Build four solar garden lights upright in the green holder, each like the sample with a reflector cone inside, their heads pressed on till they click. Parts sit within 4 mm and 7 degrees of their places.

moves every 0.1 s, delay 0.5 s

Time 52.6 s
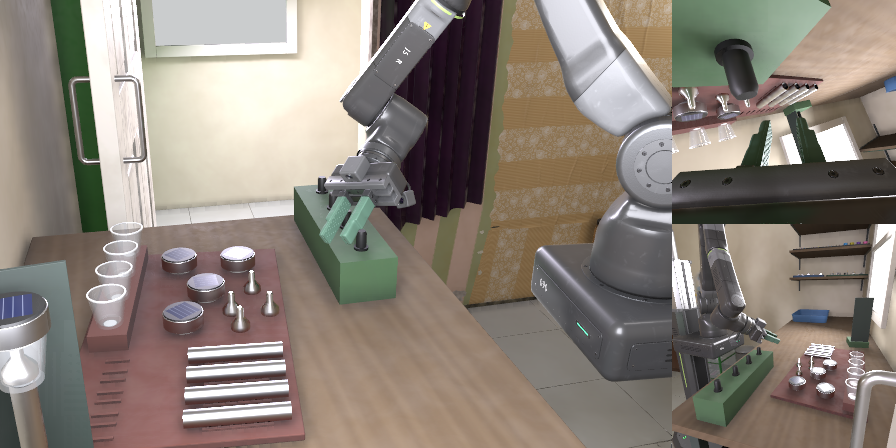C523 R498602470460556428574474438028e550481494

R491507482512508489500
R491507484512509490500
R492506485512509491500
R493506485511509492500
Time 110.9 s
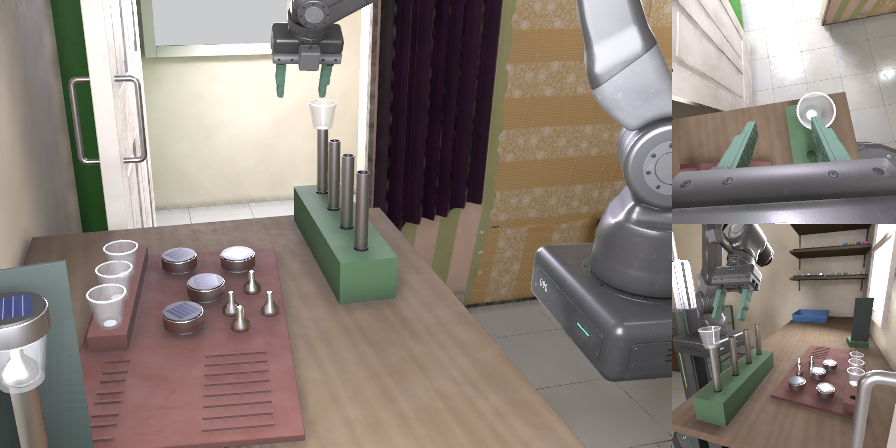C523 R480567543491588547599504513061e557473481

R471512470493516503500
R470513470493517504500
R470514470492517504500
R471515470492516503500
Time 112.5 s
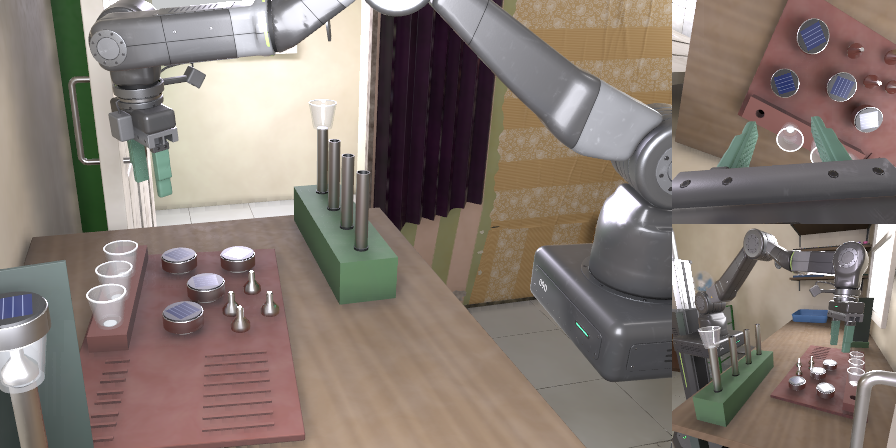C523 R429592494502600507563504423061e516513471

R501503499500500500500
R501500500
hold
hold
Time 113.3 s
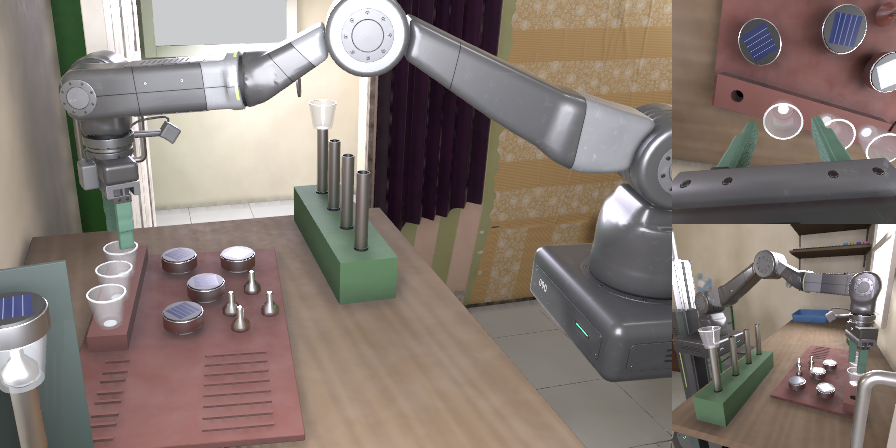C523 R419608485500600500550500413061e508528468

hold
R501506500
R501514500
R501519500
R500517499
R501510499
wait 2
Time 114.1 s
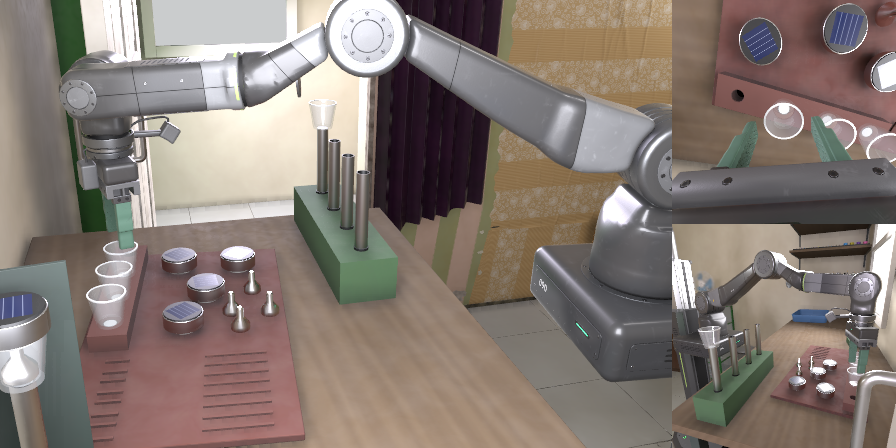C523 R419610485500600500550500413061e508530468

R501499500500500500474
hold
hold
hold
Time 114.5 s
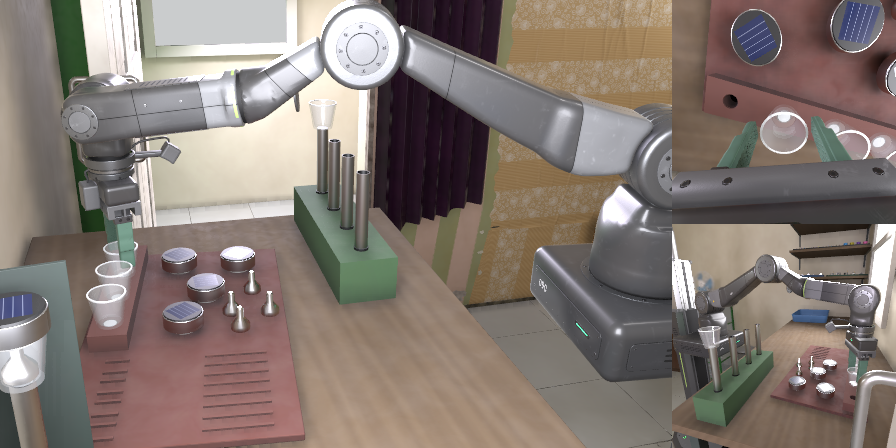C523 R419616485500600500550500413061e507532468

hold
hold
hold
hold
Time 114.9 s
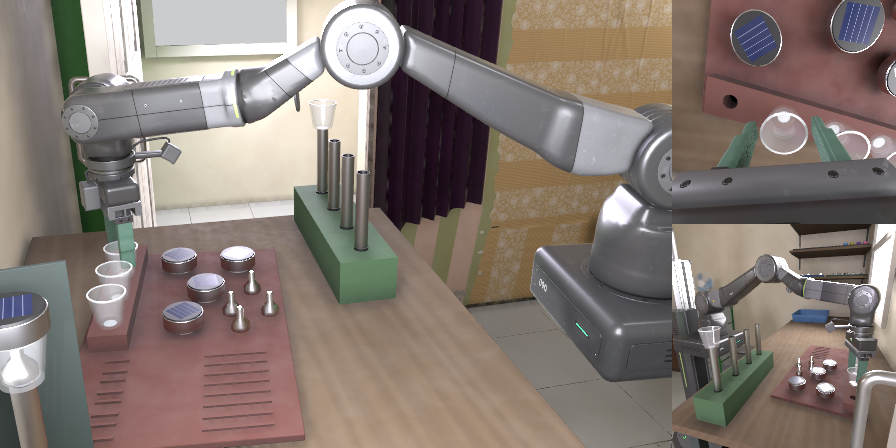C523 R419616485500600500550500413048e507532468

R501496500
R501491500
R501480500
R503469500
R510461505
R520458511500501500500
R530459518500502500500
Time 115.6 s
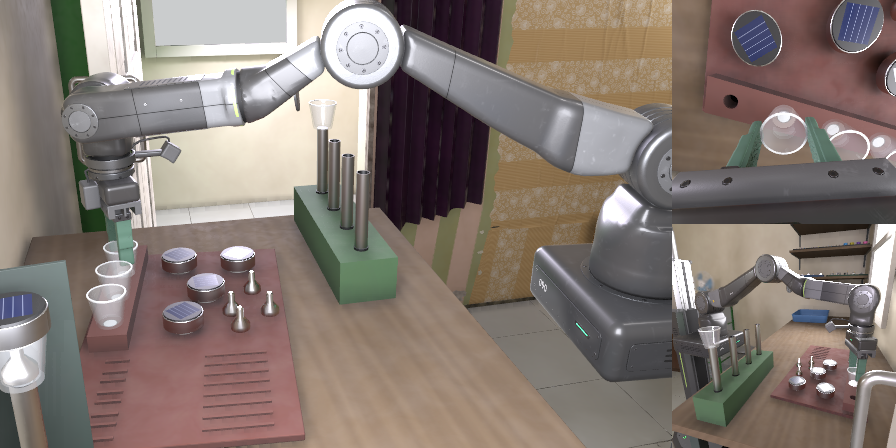C523 R419614485500600500550500413048e507531468

R537463522500502500500
R541469524500502500500
R543472525500503499500
R544475525500503499500
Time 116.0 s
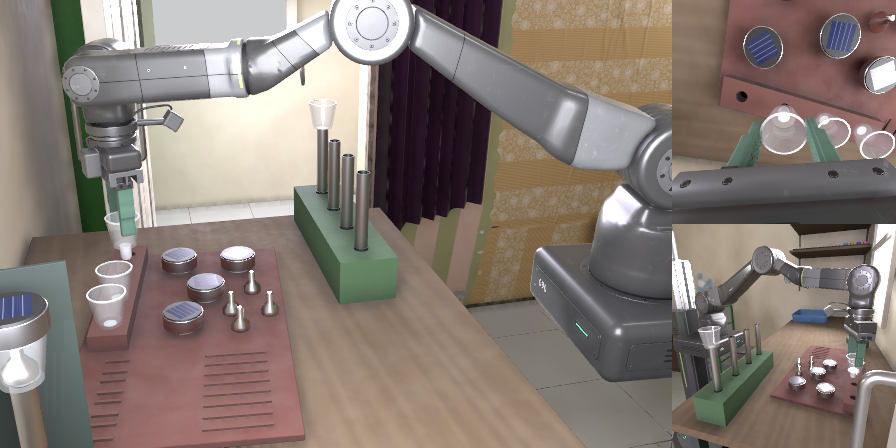C523 R423599487500600500550500413048e512520469

R545476526
R546478527500502499500
R546479527500503499500
R546481527501503500500
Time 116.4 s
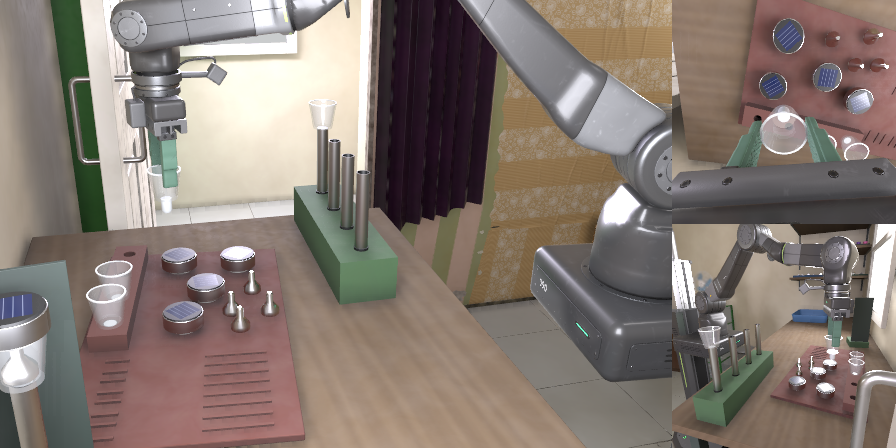C523 R439585497500600500546500411048e525499474

R547482527501502500500
R547483528500502499500
R547484528500503499500
R547486528
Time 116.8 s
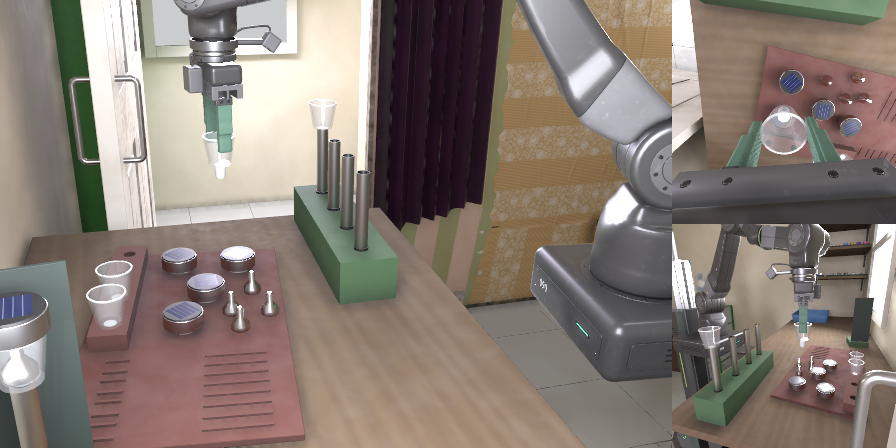C523 R459576509500600500543500410048e541484479

R547488527500502500500
R541493523
R532497518
R520500511501500499500
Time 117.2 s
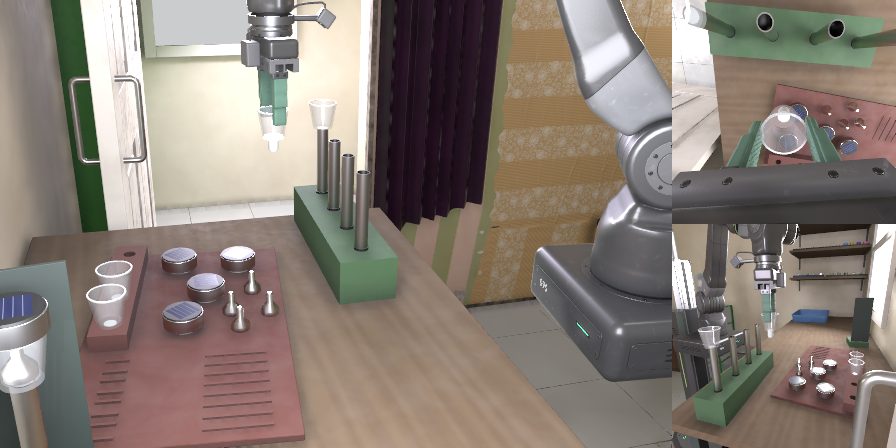C523 R479569521500600500540500408048e556474483

R510501505
R503501501
hold
hold
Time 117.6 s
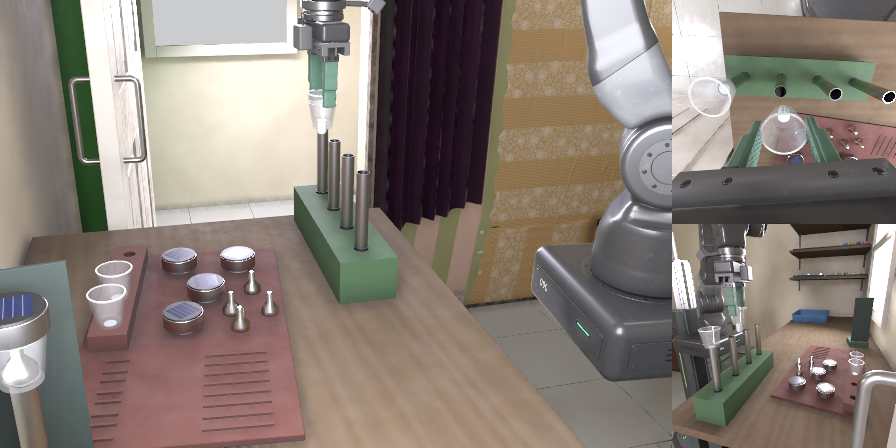C523 R496566531500600500538500408048e567469485

R501499499
hold
hold
hold
R501500498
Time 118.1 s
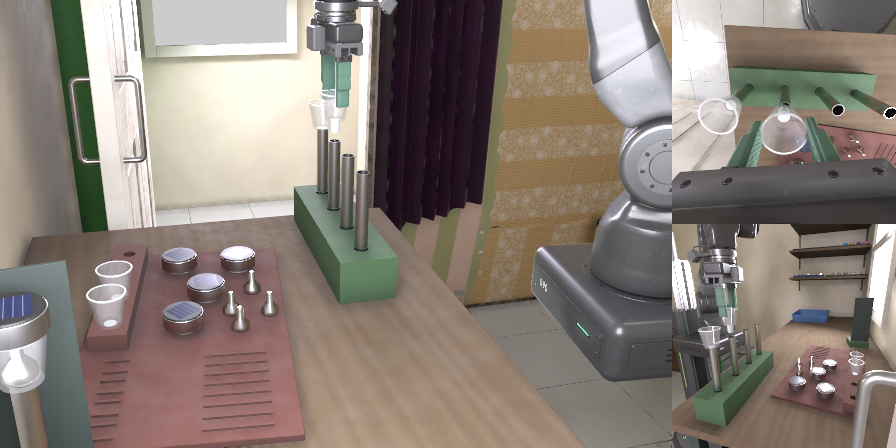C523 R499567532501600500538500408048e568469485

hold
R501499499
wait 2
R501504499
R501508499
R501510499
R501510499
R501511499
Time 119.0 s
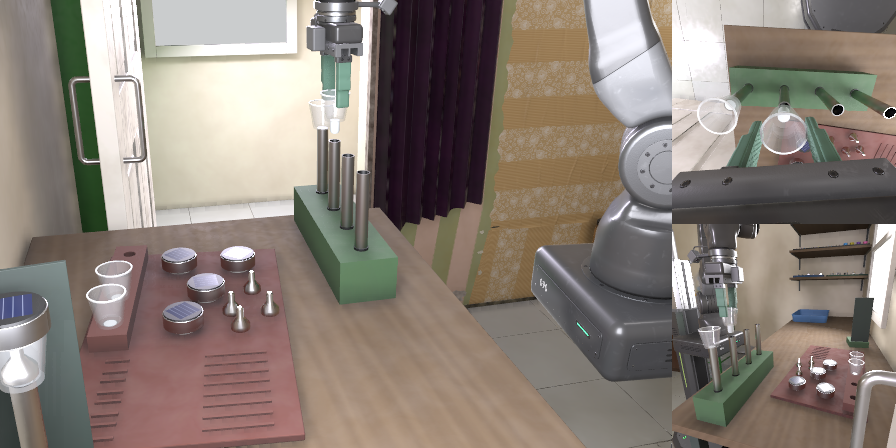C523 R499567532501600500538500408048e568469485

R501511499
R501508499
R501505499
R502503499
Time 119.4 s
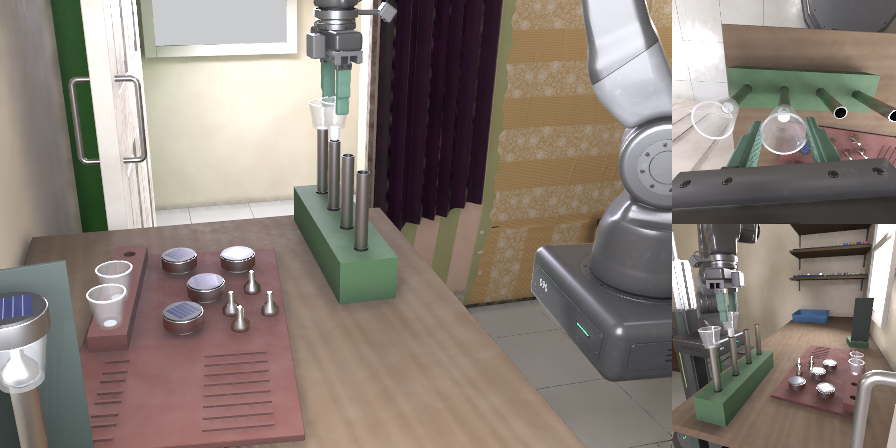C523 R499571532501600500538500408048e566469486

hold
hold
hold
R501499499500500500513
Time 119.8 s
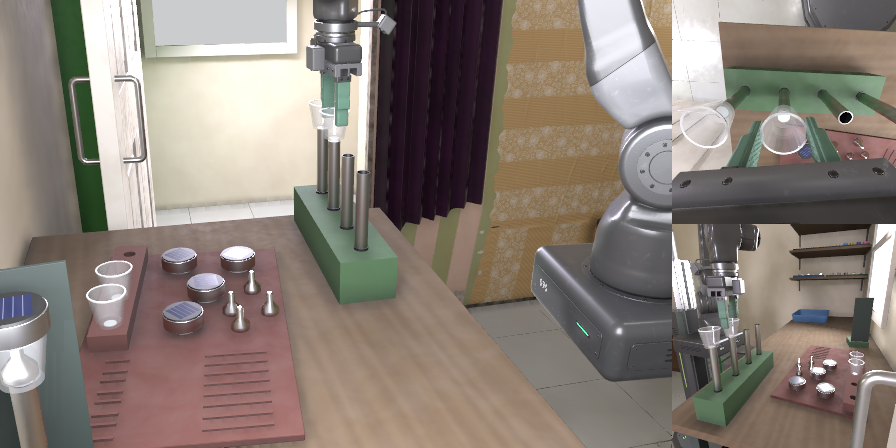C523 R499575532500600500538500408048e565470487

hold
hold
hold
hold
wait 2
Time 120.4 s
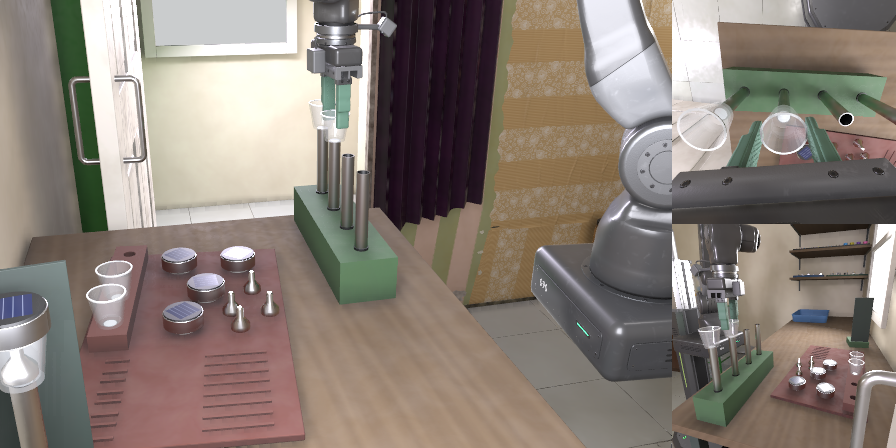C523 R499575532501600500538500408049e565470487

hold
R501496499
R501492499
R501485499
R499480498
R490483491500501500500
R481491482500503500500
R471501474500506500500
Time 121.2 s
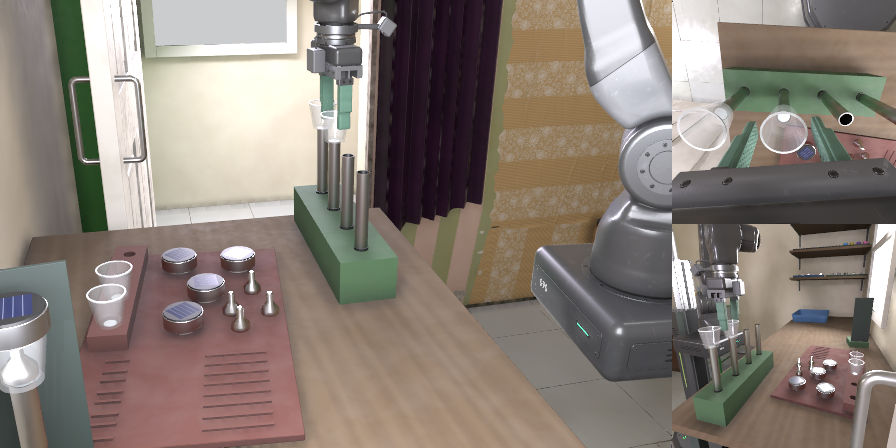C523 R499574532501600500538500408061e565470486

R465507468500509500500
R462512465500511500500
R461515465500513501500
R462517466500514501500
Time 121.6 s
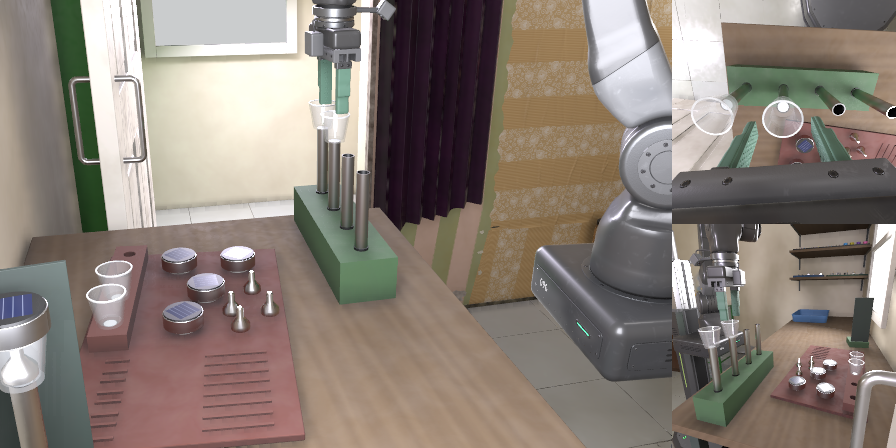C523 R496568530501600500537500407061e565470484

R462518466500514501500
R462519466500513501500
R463519466499513501500
R463520466499514501500
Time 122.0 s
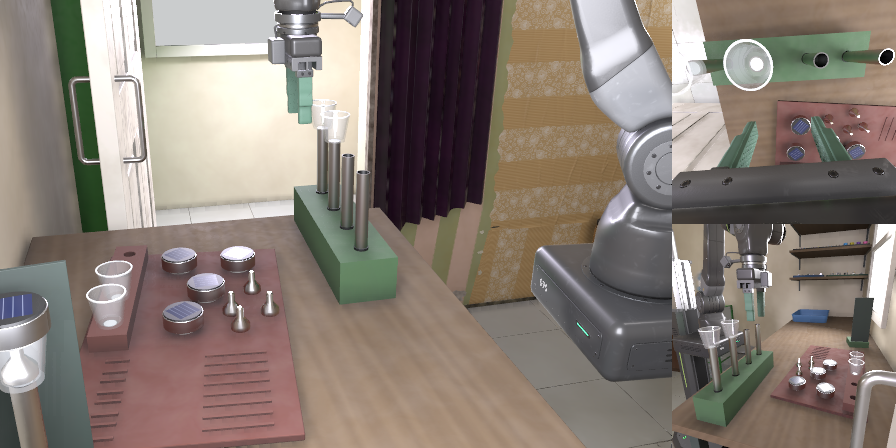C523 R480572516501600500524500403061e554475480

R463520466500514501500
R463521467500513500500
R463522467500513501500
R463523468500514501500
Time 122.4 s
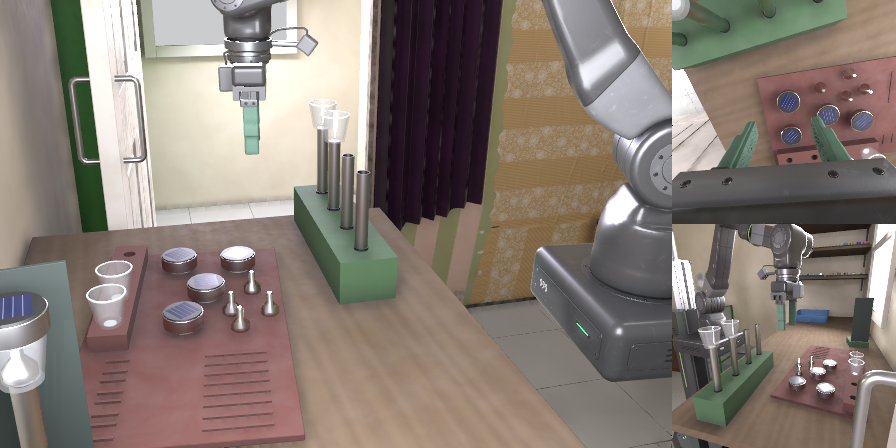C523 R463580502501600501503501400061e541483475

R464523467500514501500
R465524468500512501500
R467524470500510501500
R472522475499507501500
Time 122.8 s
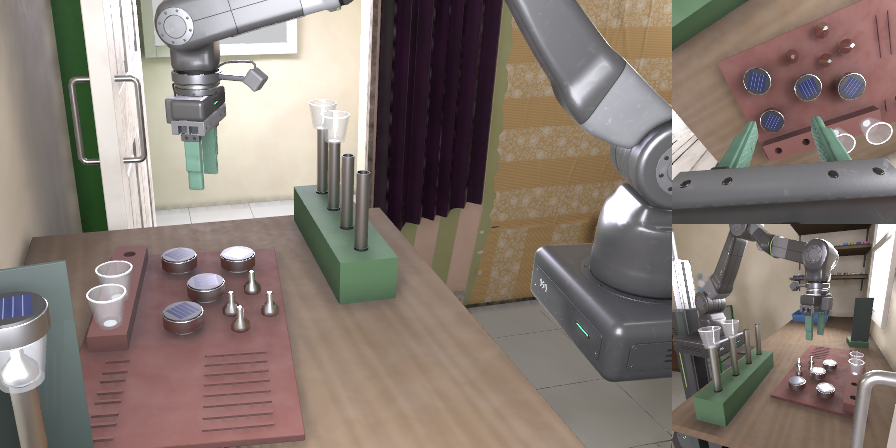C523 R446589488501600500482500402061e528496469

R479519481499504501500
R488512489
R495506495
R499502499500500500500
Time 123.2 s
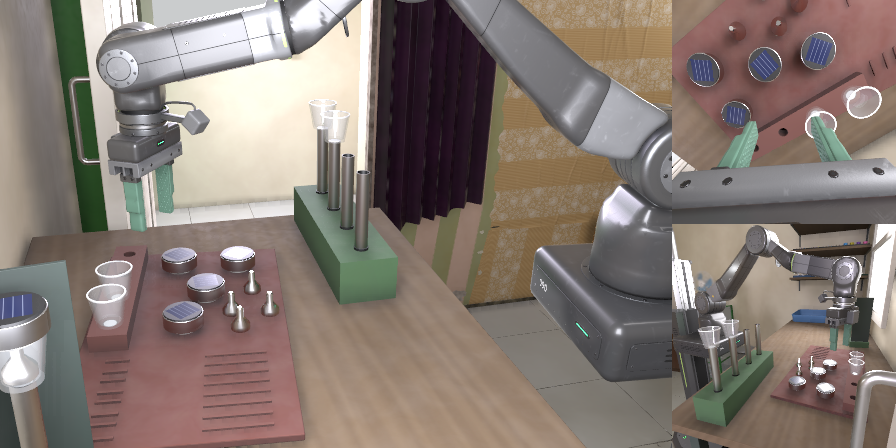C523 R430600474500600501464501407061e516513462

hold
hold
hold
hold
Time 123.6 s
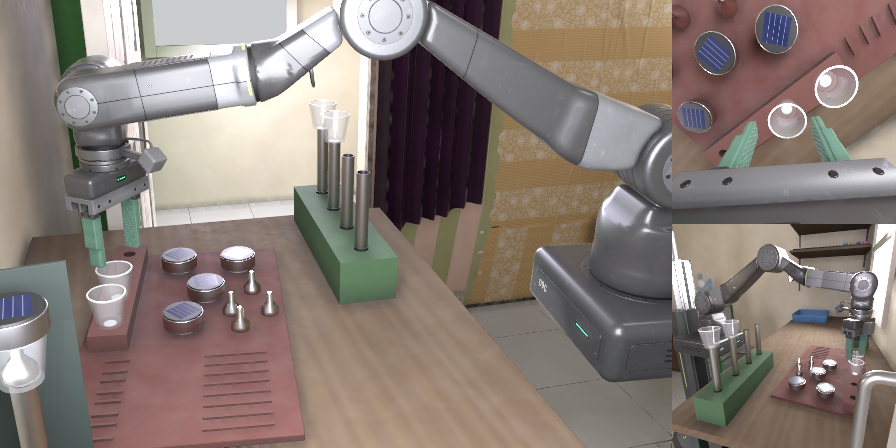C523 R422607467500600500459500409061e511523459

hold
hold
R501499501
hold
hold
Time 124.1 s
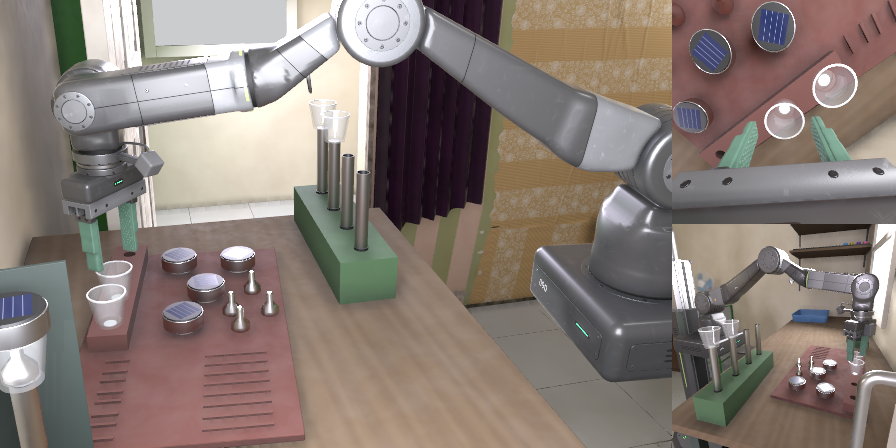C523 R422608467500600500459500409061e511523459

hold
R501507500
R501515500
R500519499
R500516499
R501509500
hold
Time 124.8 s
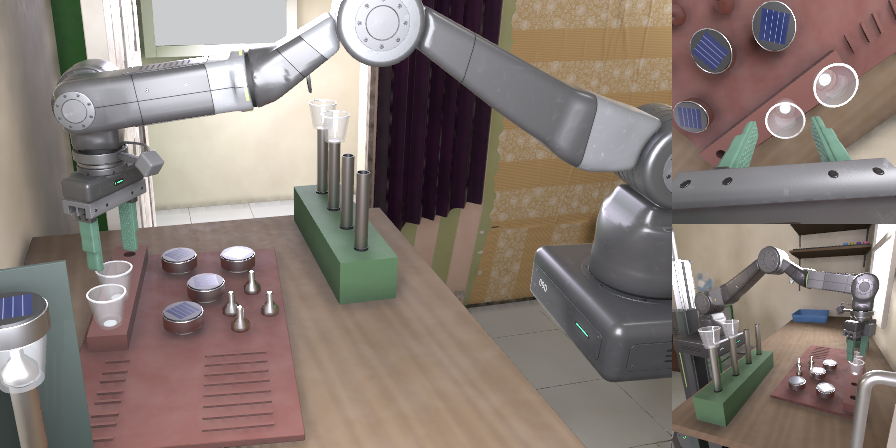C523 R422608467500600500459500409061e510524459

R501499500
R501499500500500500475
hold
hold
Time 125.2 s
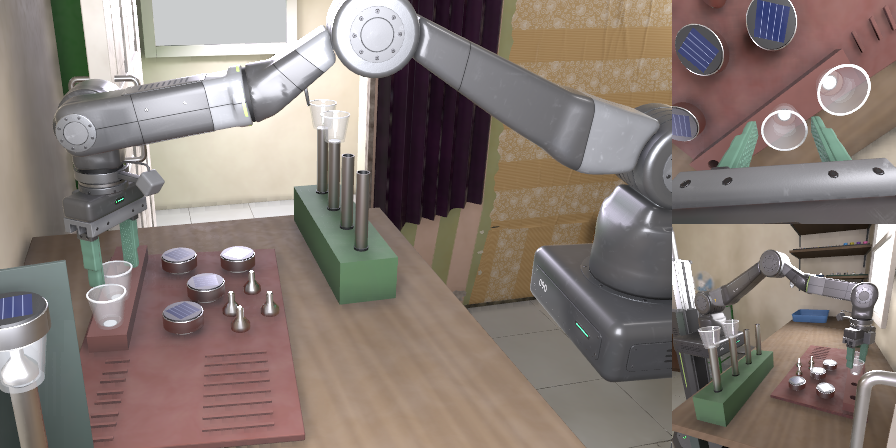C523 R421615467500600500459500409061e509527459

hold
hold
hold
hold
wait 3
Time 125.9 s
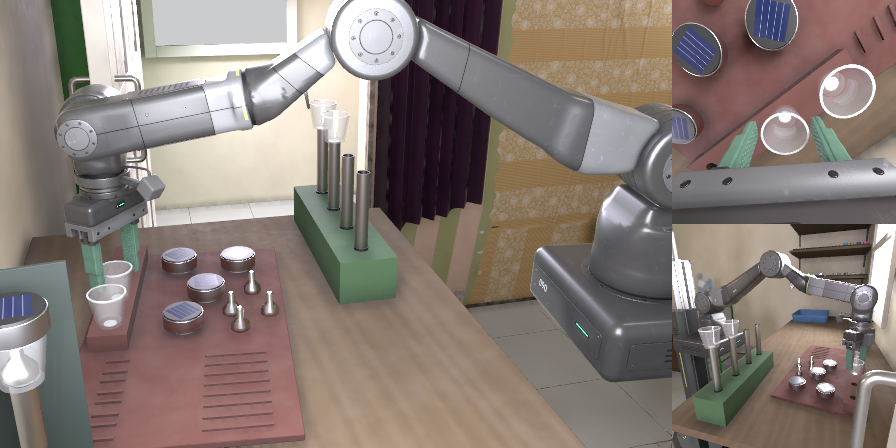C523 R421616467500600500459500409061e509527459

R501496500
R501492500
R501483500
R502474500
R507465503
R514460507
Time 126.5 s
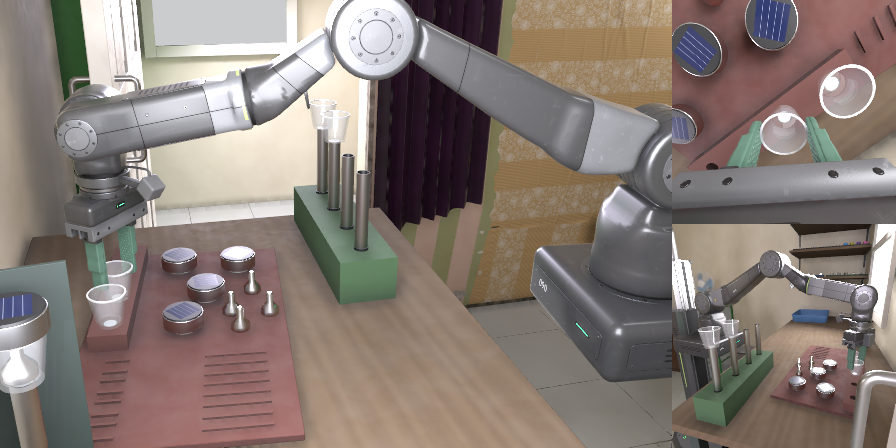C523 R421616467500600500459500409048e509527459

R525461513500499500500
R533464518500498500500
R538468521500497500500
R540472521500497500500
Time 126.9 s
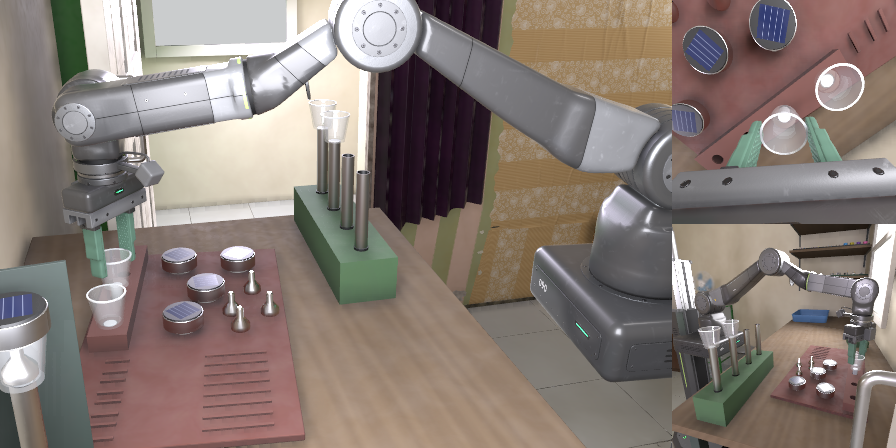C523 R422607467500600500459500409048e511521459

R541476522500497499500
R542477523500497499500
R543479523500497499500
R544480524500497500500
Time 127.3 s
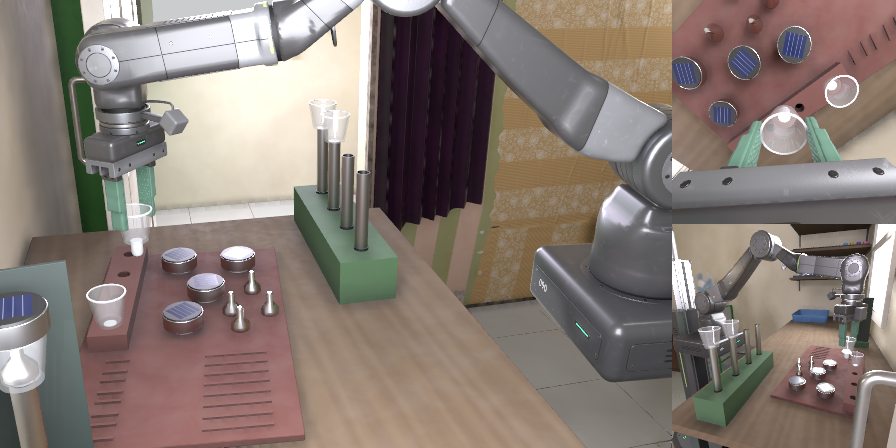C523 R433592473500600500461500408048e523502463

R544481524501497500500
R544482524501497500500
R545483523500497499500
R545484524500497499500
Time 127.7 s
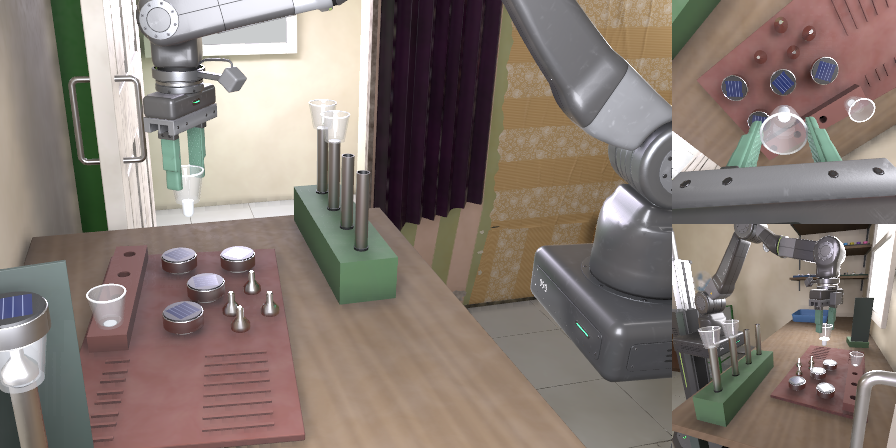C523 R451581483500600500465500406048e537486468

R545486524500497499500
R545487524500497499500
R544488524
R543490523501498500500
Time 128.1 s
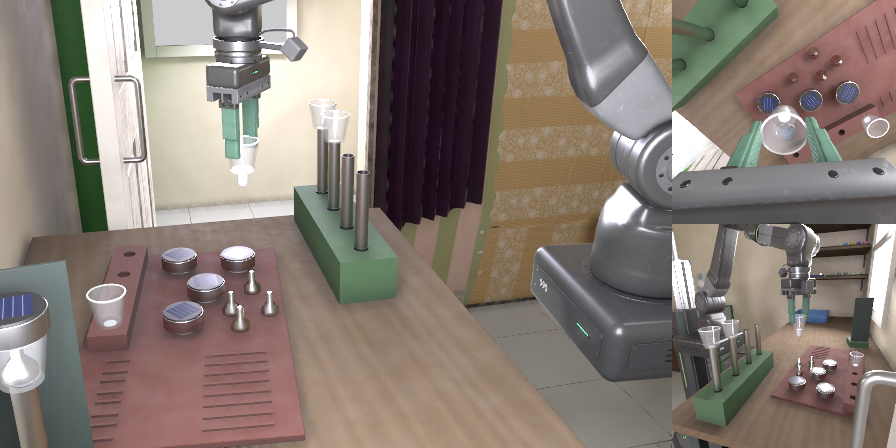C523 R470574493499600500469500405048e553475472

R537494519
R529498515500499500500
R517501509
R508502504
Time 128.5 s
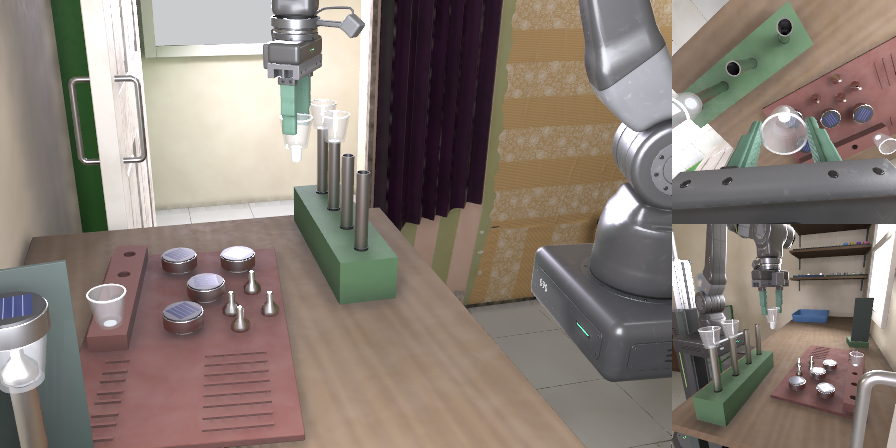C523 R489568504500600500474500404048e568467475

hold
hold
hold
hold
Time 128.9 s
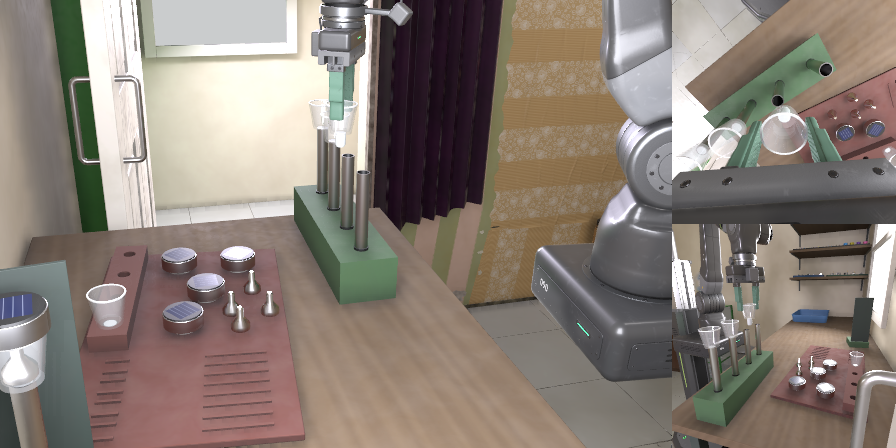C523 R503566511500600500475500403048e577464476

hold
R500500499
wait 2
R501499499
hold
R501500499
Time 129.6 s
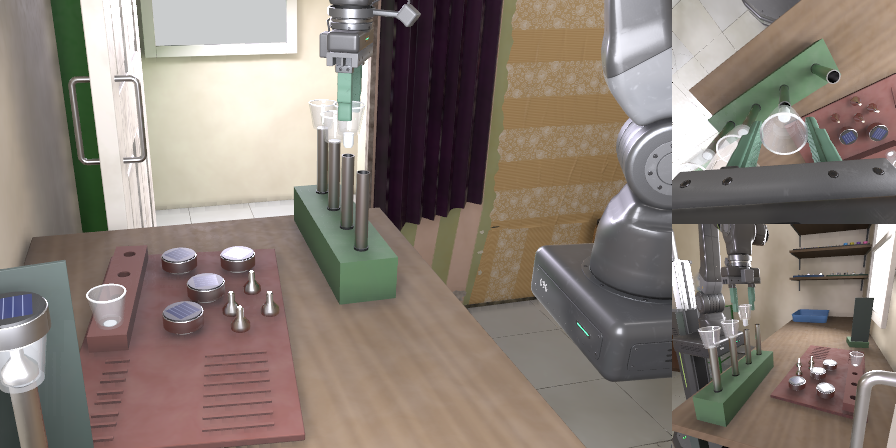C523 R504567512500600500475500403048e577464476

R502504500
R502508500
R501510500
R501510499
R501510499
R501510499
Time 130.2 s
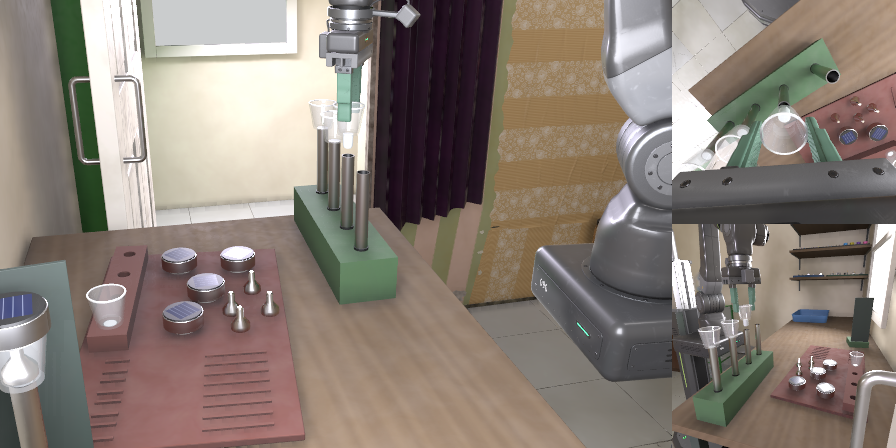C523 R504568512500600500475500403048e577464476

R501509500
R501507500
hold
hold
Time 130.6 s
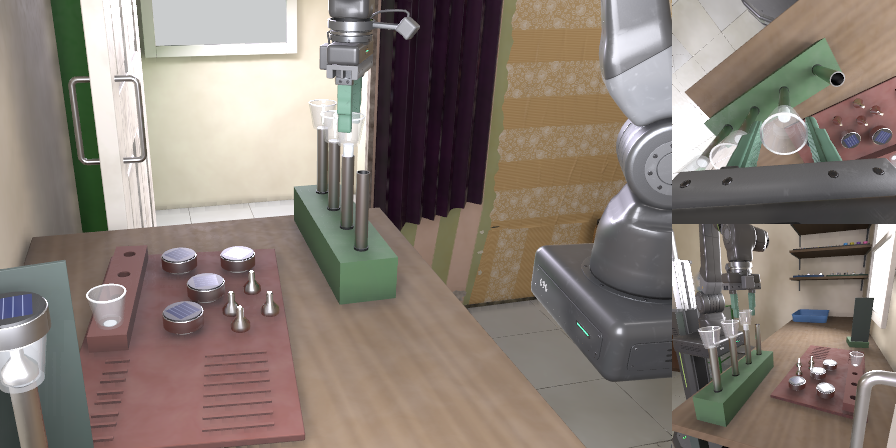C523 R504572512500600500475500403048e575465477

hold
R500499499500500500513
hold
hold
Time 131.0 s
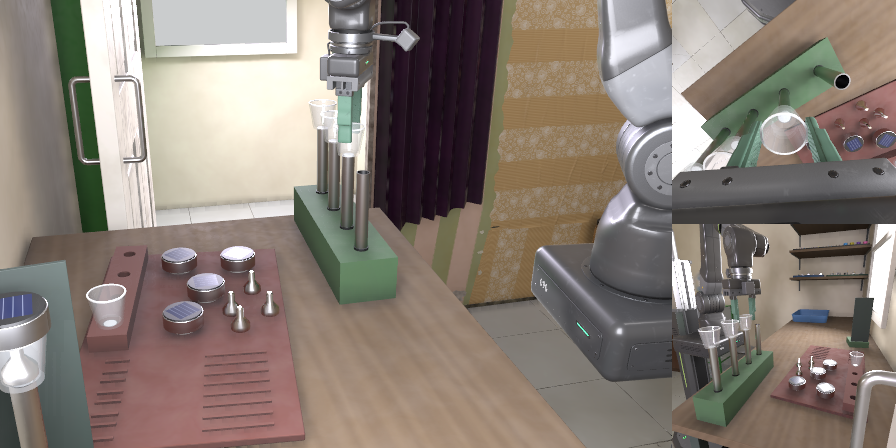C523 R504576512500600500475500403048e573466477

hold
hold
hold
R501497500
R501493500
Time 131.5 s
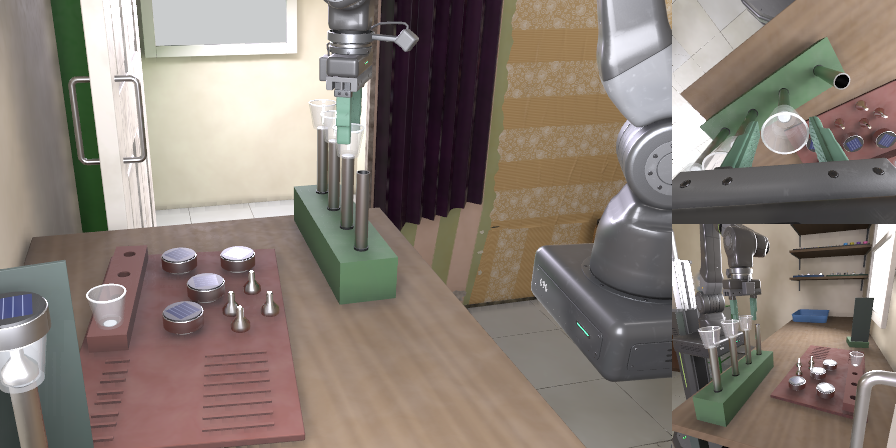C523 R504576512500600500475500403061e573466477

R501484499
R499479497
R489481489
R477488481500499500500
R467497473
R460503468500498500500
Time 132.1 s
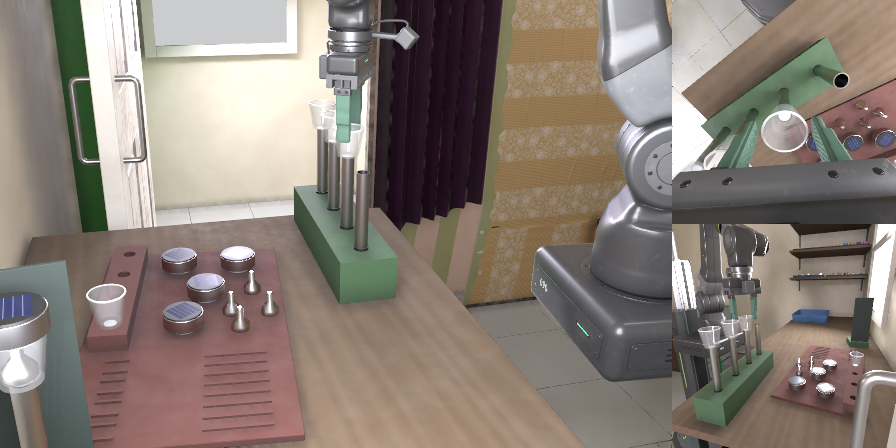C523 R504574512500600500475500403061e574465477

R458507465500497500500
R458510465500497500500
R458512465500497501500
R458514466500497501500
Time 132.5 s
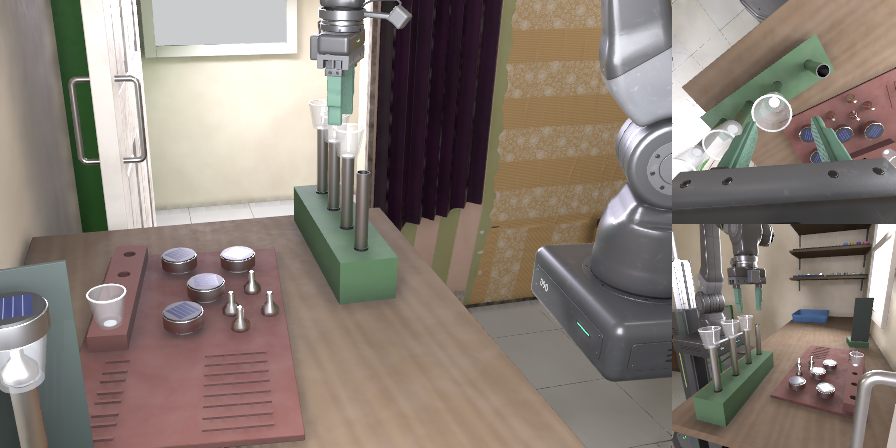C523 R497567506500600500476500403061e572466475

R459515466500497501500
R459516466499497501500
R460517467499497501500
R460519468500497500500
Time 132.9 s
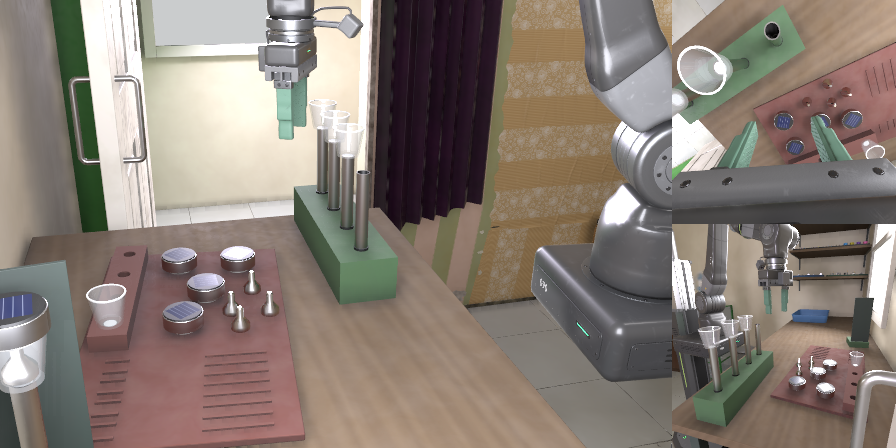C523 R478570492501600500480500402061e557472470

R460521468500497500500
R461522467500497501500
R462524469500497501500
R463526470499497501500
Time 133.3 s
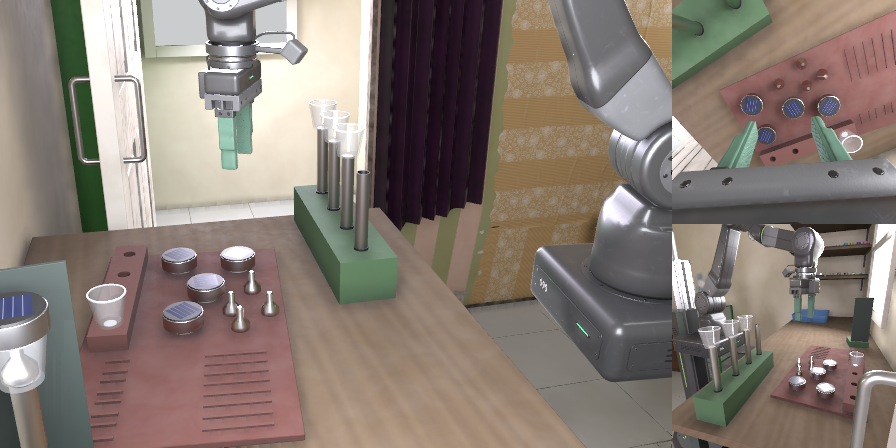C523 R460577477500600500484500401061e542483464

R465530471499497501500
R468532474
R476532480500499501500
R485528487500499501500
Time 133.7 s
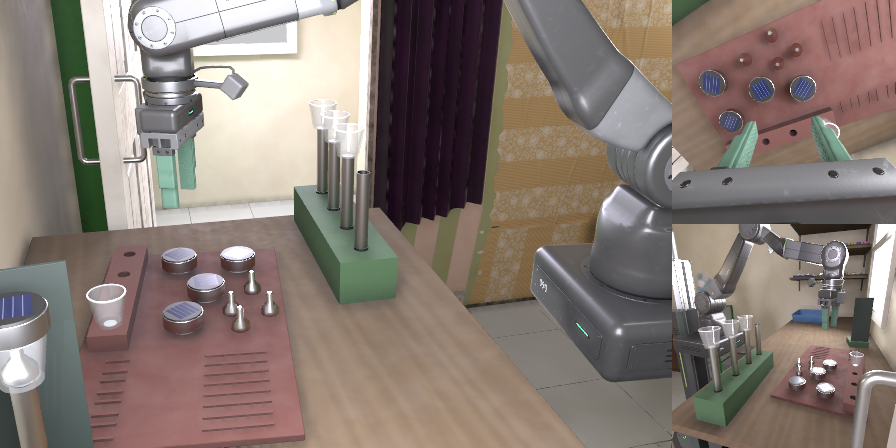C523 R442587463501600501489501401061e527498457

R493519495
R498510499
R500503500
hold
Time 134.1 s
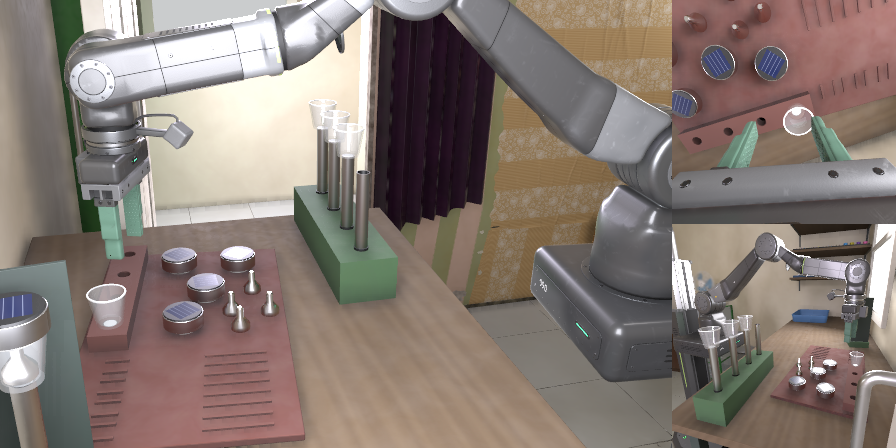C523 R427600451501600500492500400061e515516451

hold
hold
hold
hold
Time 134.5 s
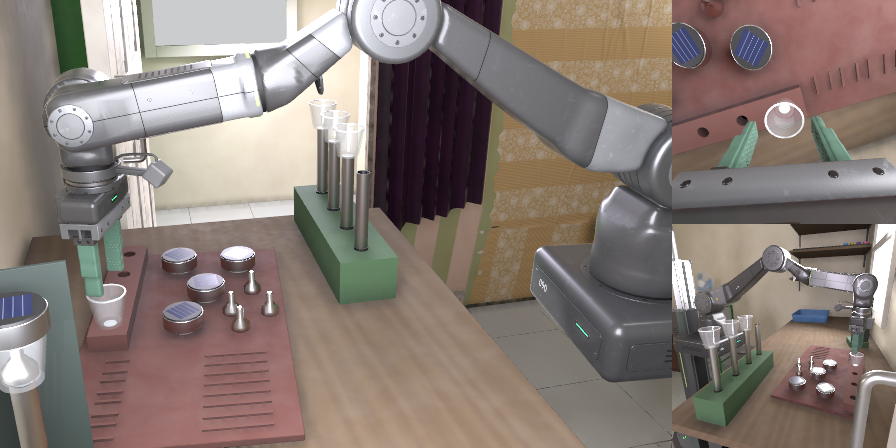C523 R424608449500600500493500400061e513521450

R501499501
hold
R501499501
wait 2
R501507500
R501515500
R501518500
R501516500
R501510500
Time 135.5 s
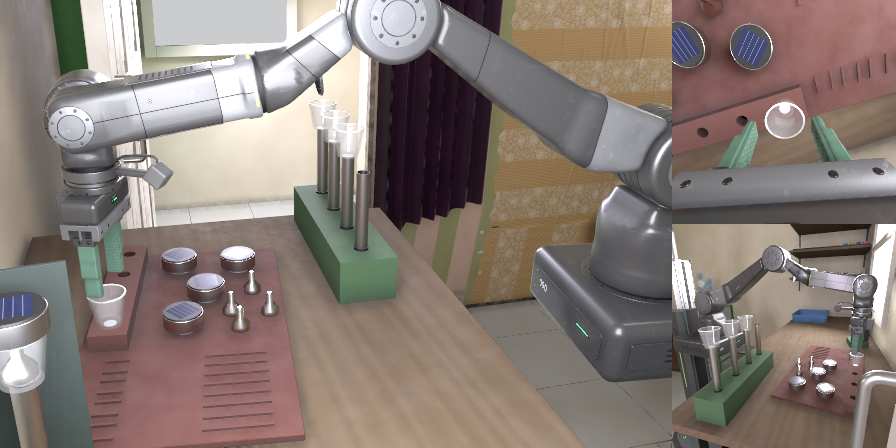C523 R424608449500600500493500400061e513521450

hold
hold
R501499500500500500474
hold
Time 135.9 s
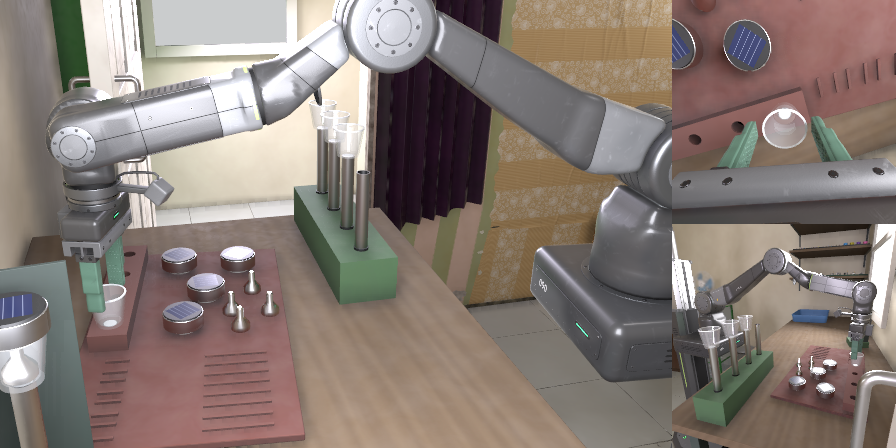C523 R424615449500600500493500400061e512524449

hold
hold
hold
hold
hold
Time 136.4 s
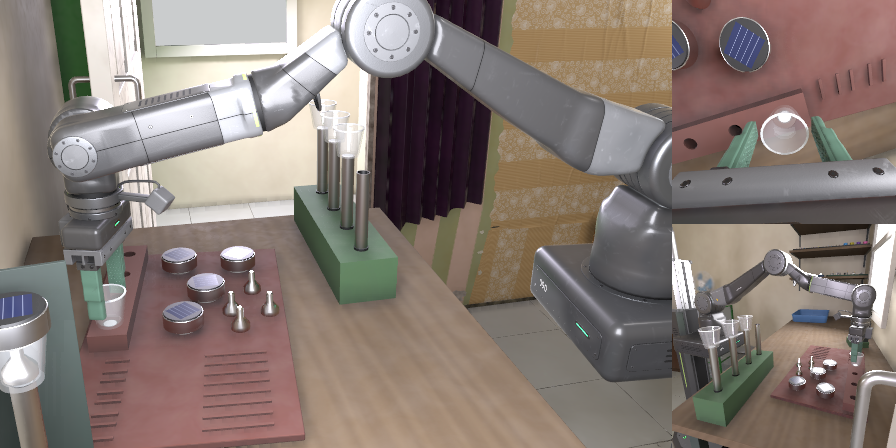C523 R424616449500600500493500400061e511525449

hold
R501496500
R501492500
R501483500
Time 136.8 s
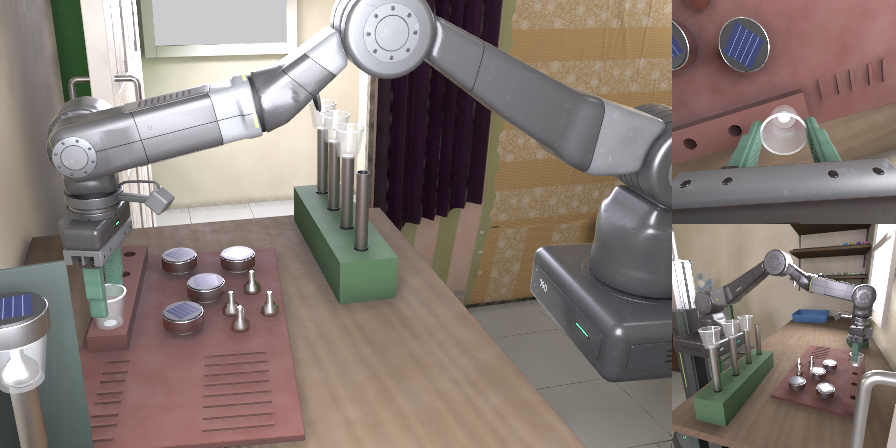C523 R424616449500600500493500400047e511525449

R502474501
R508464504
R515459508
R526461513
R534465517
R539469519
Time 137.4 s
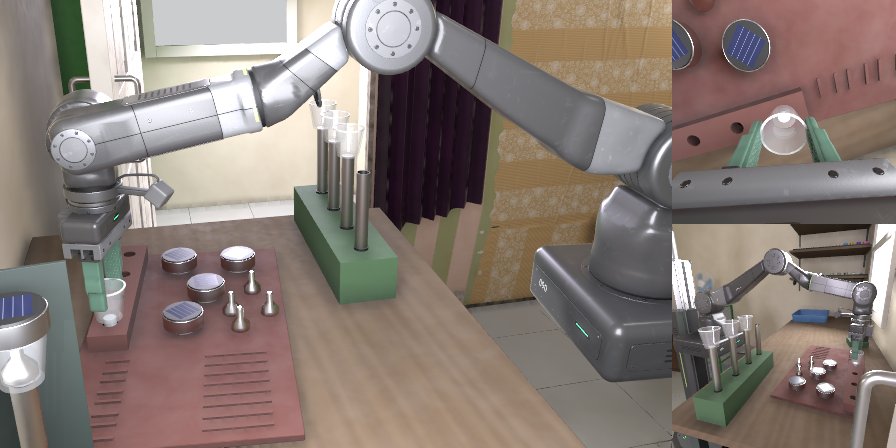C523 R424611449500600500493500400047e513522450

R541472520
R543476521
R543477522
R544479522
